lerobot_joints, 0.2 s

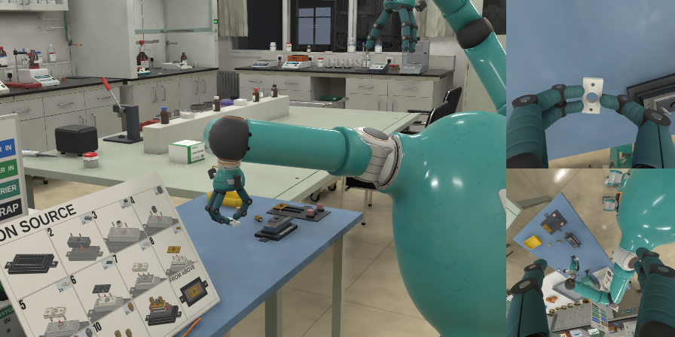R joints 163 35 -51 69 132 -115 -91, 283 64 507, -3 26 -97, -99 -14 -1, 126, tips 0 -75 146, 12 74 147, -12 74 147. L joints 133 121 -112 119 -83 81 -50, 371 467 58, 0 1 -100, 30 -95 -1, 20, tips 0 21 129, 12 -16 131, -12 -16 130. Torso joints 370. Base. Camera -1019 911 567, 91 -33 -24, -35 -94 -1
{"right_j1.pos": 162.6, "right_j2.pos": 35.0, "right_j3.pos": -50.9, "right_j4.pos": 68.6, "right_j5.pos": 131.9, "right_j6.pos": -114.6, "right_j7.pos": -90.8, "right_grip.pos": 100, "right_thumb_x.pos": 0.0, "right_thumb_y.pos": -74.9, "right_thumb_z.pos": 145.6, "right_index_x.pos": 11.5, "right_index_y.pos": 73.6, "right_index_z.pos": 146.7, "right_middle_x.pos": -11.5, "right_middle_y.pos": 73.7, "right_middle_z.pos": 146.7, "left_j1.pos": 132.8, "left_j2.pos": 121.3, "left_j3.pos": -111.8, "left_j4.pos": 119.3, "left_j5.pos": -82.7, "left_j6.pos": 80.5, "left_j7.pos": -50.1, "left_grip.pos": 16, "left_thumb_x.pos": 0.0, "left_thumb_y.pos": 20.6, "left_thumb_z.pos": 129.5, "left_index_x.pos": 11.5, "left_index_y.pos": -16.1, "left_index_z.pos": 130.9, "left_middle_x.pos": -11.5, "left_middle_y.pos": -16.4, "left_middle_z.pos": 130.3, "t1.pos": 369.8, "forward.pos": 0.0, "left.pos": 0.0, "turn_left.pos": 0.0}

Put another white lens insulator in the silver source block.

{"right_j1.pos": 162.6, "right_j2.pos": 35.0, "right_j3.pos": -50.9, "right_j4.pos": 68.6, "right_j5.pos": 131.9, "right_j6.pos": -114.6, "right_j7.pos": -90.8, "right_grip.pos": 100, "right_thumb_x.pos": 0.0, "right_thumb_y.pos": -74.9, "right_thumb_z.pos": 145.6, "right_index_x.pos": 11.5, "right_index_y.pos": 73.6, "right_index_z.pos": 146.8, "right_middle_x.pos": -11.5, "right_middle_y.pos": 73.6, "right_middle_z.pos": 146.8, "left_j1.pos": 132.7, "left_j2.pos": 118.8, "left_j3.pos": -110.2, "left_j4.pos": 121.8, "left_j5.pos": -81.5, "left_j6.pos": 80.5, "left_j7.pos": -57.8, "left_grip.pos": 4, "left_thumb_x.pos": 0.0, "left_thumb_y.pos": 16.0, "left_thumb_z.pos": 127.0, "left_index_x.pos": 11.5, "left_index_y.pos": -10.2, "left_index_z.pos": 128.0, "left_middle_x.pos": -11.5, "left_middle_y.pos": -13.5, "left_middle_z.pos": 129.2, "t1.pos": 369.8, "forward.pos": 0.0, "left.pos": 0.0, "turn_left.pos": 0.0}
